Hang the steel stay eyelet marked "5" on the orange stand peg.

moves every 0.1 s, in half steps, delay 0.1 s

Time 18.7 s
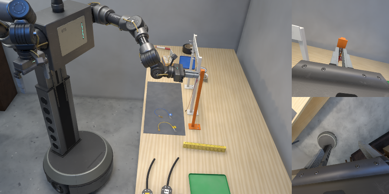C538 R389664474500600500450500414110e329591498 L569698552599511498498500400011e487657605

hold
hold
hold
hold
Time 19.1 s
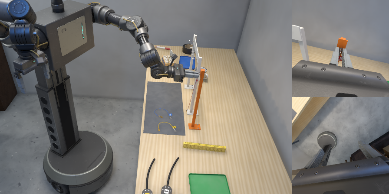C538 R389664474500600500450500414110e329591498 L569698552599511498498500400011e487657605

hold
hold
hold
hold
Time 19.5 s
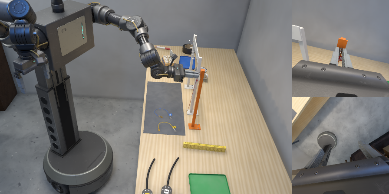C538 R389664474500600500450500414110e329591498 L569698552599511498498500400011e487657605

hold
hold
hold
hold
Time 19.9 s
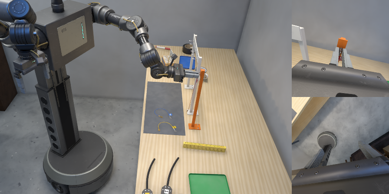C538 R389664474500600500450500414110e329591498 L569698552599511498498500400011e487657605

hold
hold
L500500500500500500523
hold
